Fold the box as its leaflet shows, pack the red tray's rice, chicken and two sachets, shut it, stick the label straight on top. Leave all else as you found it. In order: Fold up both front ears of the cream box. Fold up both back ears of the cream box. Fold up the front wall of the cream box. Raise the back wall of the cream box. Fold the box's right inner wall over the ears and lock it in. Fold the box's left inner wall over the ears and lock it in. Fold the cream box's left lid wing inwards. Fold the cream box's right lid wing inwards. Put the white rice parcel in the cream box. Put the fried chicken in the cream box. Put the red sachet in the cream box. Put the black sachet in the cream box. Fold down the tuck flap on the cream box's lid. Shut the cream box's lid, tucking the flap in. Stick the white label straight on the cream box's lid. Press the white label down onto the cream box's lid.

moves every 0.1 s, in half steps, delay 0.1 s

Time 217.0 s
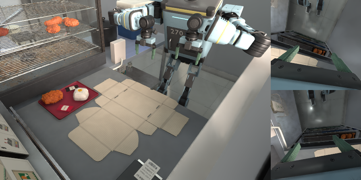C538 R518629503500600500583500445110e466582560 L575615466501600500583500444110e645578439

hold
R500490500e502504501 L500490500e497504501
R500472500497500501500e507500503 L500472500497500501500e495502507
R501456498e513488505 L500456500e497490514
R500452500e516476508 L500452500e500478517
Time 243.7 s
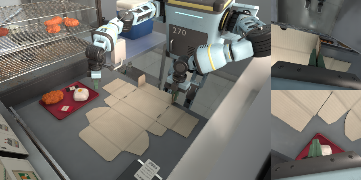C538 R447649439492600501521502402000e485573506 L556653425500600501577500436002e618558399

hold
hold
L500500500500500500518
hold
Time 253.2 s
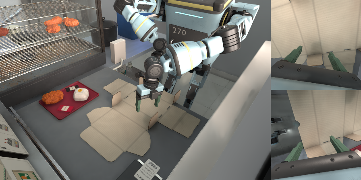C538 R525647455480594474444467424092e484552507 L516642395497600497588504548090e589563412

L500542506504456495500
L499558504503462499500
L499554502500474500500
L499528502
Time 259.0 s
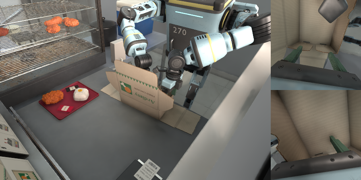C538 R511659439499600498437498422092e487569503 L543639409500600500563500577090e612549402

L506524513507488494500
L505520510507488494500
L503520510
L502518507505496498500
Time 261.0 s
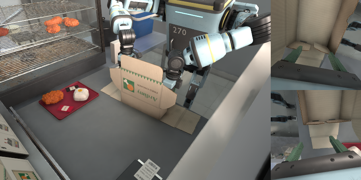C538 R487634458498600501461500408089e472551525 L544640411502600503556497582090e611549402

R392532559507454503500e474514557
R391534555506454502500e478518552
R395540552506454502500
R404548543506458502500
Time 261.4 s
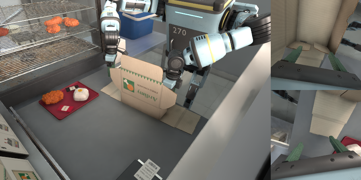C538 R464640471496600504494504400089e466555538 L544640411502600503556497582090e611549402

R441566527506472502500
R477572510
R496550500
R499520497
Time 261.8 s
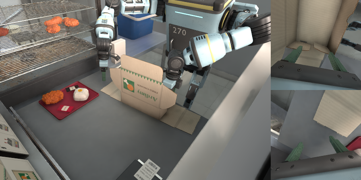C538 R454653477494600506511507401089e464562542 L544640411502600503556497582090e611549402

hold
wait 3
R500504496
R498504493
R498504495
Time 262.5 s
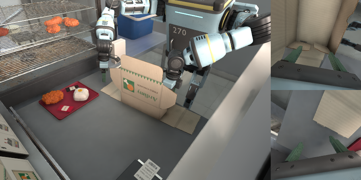C538 R454654477493600506511506401089e464563541 L544640411502600503556497582090e611549402

hold
hold
R497518497 L498522495503500499496
R498532495 L496522494
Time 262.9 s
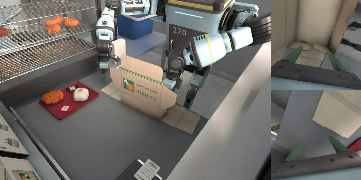C538 R453654476494600506511506401089e465563541 L544640411502600503556497582088e611549402

R500532496500500500500
R502520494
R511510487
R520508482
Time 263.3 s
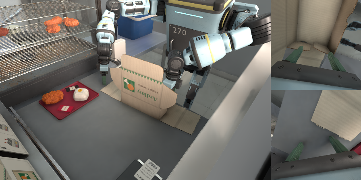C538 R454659476493600505510506401088e465566539 L544640411502600503556496582085e611549402

R522496483501498498500
R515482489500498496500
R512460490498498495500e497474507
R521448484495498492500e498468506
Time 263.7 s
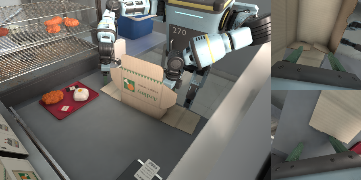C538 R456656474494600505510505401089e465565538 L544640411502600503556496582085e611549402

R533448476495498492500
R533458474495498492500
R501492496
R462532522
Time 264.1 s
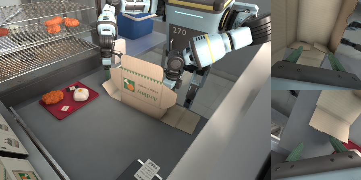C538 R461646471498600501510501400089e465559540 L544640411502600503556497582085e611549402

R456564526
R473572513
R499550497501498498500
R514516486499500497500
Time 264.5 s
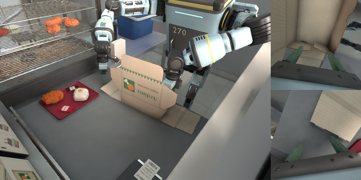C538 R454658476500600501511501401089e464566542 L544640411502600503556496582085e611549402

R520486482496500494500
R518470486494500489500
R524462481
R529462479498498495500
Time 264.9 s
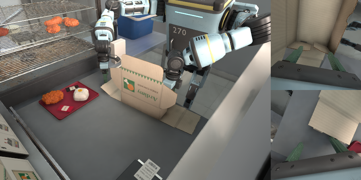C538 R458654473505600498510497401089e464566542 L544640411502600503556497582085e611549402

R530464477501498503500
R528468477507494509500e508470473
R523476468506468507500e512478462
R516484459504442501500
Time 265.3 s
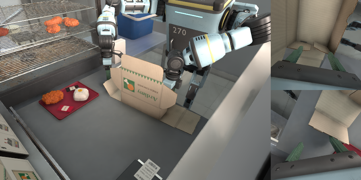C538 R462646469501600499514499401089e465561541 L544640411502600503556496582085e611549402

R510476452503424499500
R510462446502416501500
R520450437500416500500
R533450431500424500500
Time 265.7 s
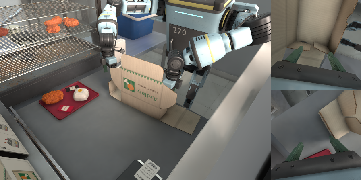C538 R465639459501600500564500423089e468559533 L544640411502600503556496582085e611549403

R550458436500454500500
R563470443500484500500
R569488447e529486451
R569504449
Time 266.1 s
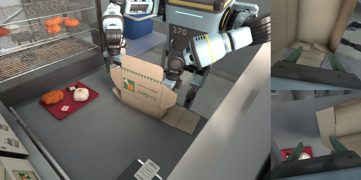C538 R477630446501600500583499445089e473557522 L544640411502600503556497583085e611549403

R565520454
R554530459500500500500
R537540469
R523544479
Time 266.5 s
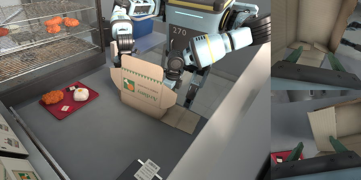C538 R490634438501600500583499444089e480558512 L544640411502600503556496583085e611549402

R514544486495500492500
R509540488489500483500
R502526494490500486500
hold
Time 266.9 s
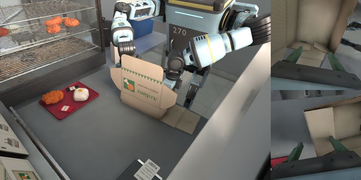C538 R493642435508600495583490445089e481564510 L544640411502600503556496583085e611549402

hold
hold
R502506494496500505460
R507506494491500507460
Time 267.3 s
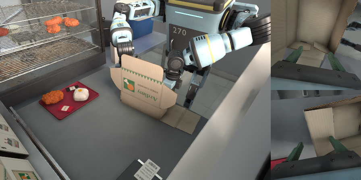C538 R493643435509599494583489445089e480565511 L544640411502600503556496583085e611549402

R508506495488500510460
R507506494487500512468
R503508493484500515500
R498512493480500520500
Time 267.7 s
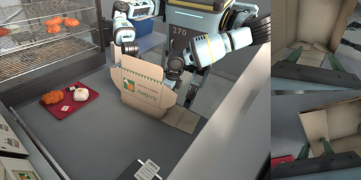C538 R495643434501599484583490446038e478563513 L544640411502600503556496583085e611549402

R497520492480502524497e502482501
R495528490483504523500e507490492
R495536485489502517500e510506485
R495538485493502512500
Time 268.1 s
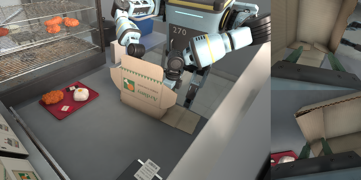C538 R494647434484594471583497445036e478560514 L544640411502600503556496583085e611549403

R496528488
R499512491499500502500
hold
hold
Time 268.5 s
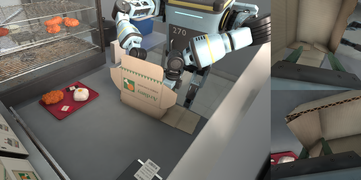C538 R494650433479593469583500444036e479562511 L544640411502600503556496583085e611549402

R493520495501500498490
R489534496501500498490
R487540499500500500490
R489540500500500500490
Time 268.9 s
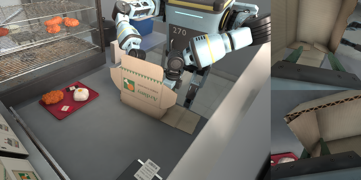C538 R492653433480593469583500444026e479563512 L544640411502600503556496583085e611549402

R489536502503500499484
R491530501
R494528500
R494530500
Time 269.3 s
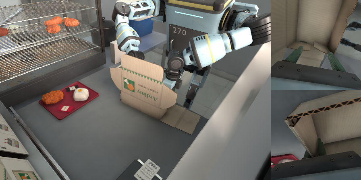C538 R491655433480593468583499444013e479565512 L544640411502600503556496583085e611550402

hold
R496526500503500499496
R496526500503500499504
hold
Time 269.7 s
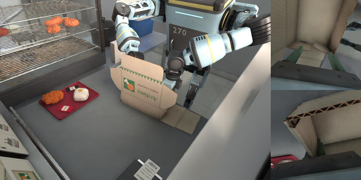C538 R491656433480593469583499444010e479566512 L544640411502600503556496583085e611550402

R496524499502500501507
hold
hold
hold
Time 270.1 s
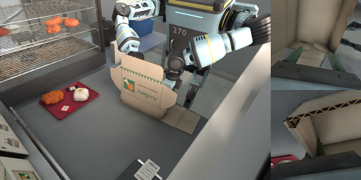C538 R490656433479593469583500444010e479566512 L544640411502600503556496582085e611550402

L498520495
hold
hold
hold
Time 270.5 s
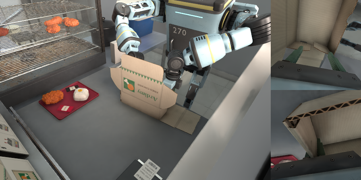C538 R490656433479593469583500444009e479566512 L544640411502600503556496582085e611550402

R496540499 L492520499
R496554499 L487520501
R496554499
R497550497497498501500 L489522500
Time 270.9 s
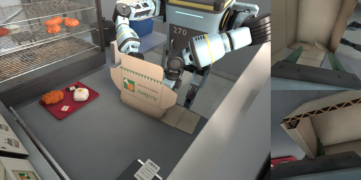C538 R491658434480594471583500444010e479567512 L544640412503600503557496582086e610550403

hold
R495544496
R495526496
R495510496
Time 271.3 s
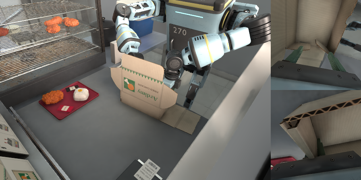C538 R491658434481594471583500444010e479567512 L543640412503600503557496582085e610550403

R495506496
L493520495
hold
hold
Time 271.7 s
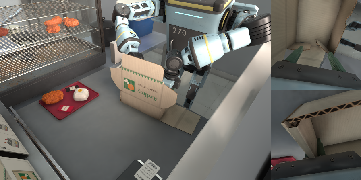C538 R491657434481594470583500444010e479566512 L543640412503600503557496582085e610550403

hold
R497508497499500504500 L495482496502498501505
R491508501 L497450492502502501500
R466508517499504504500 L510458478501522498500
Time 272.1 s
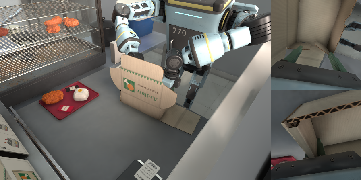C538 R491657434480594471583500444010e479566512 L543636412502600503556496582090e610549403

R437508536500506504500 L527496463497544497500e519498494
R424510548500508504500 L531518452497554497500e523510491
R421510549499508502500 L529520451498556495500e521514491
R421510549499508502500 L530522449498556495500e519520490
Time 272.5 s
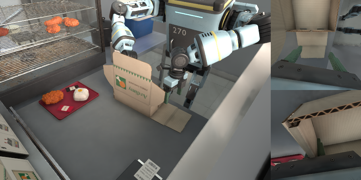C538 R479657441478593472580501440010e475565518 L548634403505600501579496561090e615547401

R423510550501508503500 L526520448498556495500e518516492
R421510549500508504500 L523516445495554496500
R426510547501508503500 L519524450495550496500
R449510532 L510540469499532497500
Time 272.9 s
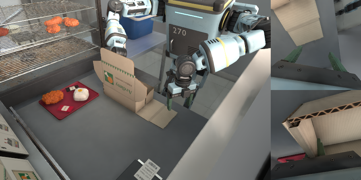C538 R464657450477593473577500436010e469564529 L553638392507600496597494525090e619550400

R477510515 L501558492501512498500
L497568503
L495564502
L497542503
